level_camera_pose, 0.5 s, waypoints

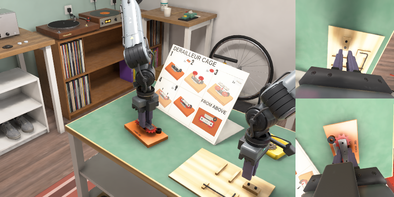R -7 645 960, 0 100 0, -81 0 -59, 21. L 316 633 665, 0 100 1, -69 0 -72, 16. Base. Camera 1539, 0 49 87, 100 0 0
R498661490500600500419500441021 L579658416500600501431500428016 B500500500

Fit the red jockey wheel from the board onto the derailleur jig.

R498661490500600500419500441034
